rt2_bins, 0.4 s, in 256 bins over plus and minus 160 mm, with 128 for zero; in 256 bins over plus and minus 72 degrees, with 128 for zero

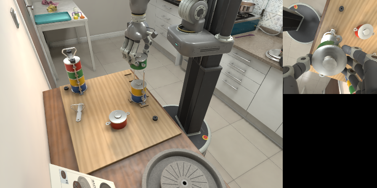R 394 160 282, 0 0 -100, 85 53 0, 77, tips 0 -52 176, 30 37 178, 0 48 178, -30 38 178. Base. Camera 569 918 701, -19 -74 -64, -97 24 1

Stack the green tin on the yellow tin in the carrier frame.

0 126 129 112 129 128 128 150 128 128 128 128 128 128 128 128 128 128 128 128 128 128 128
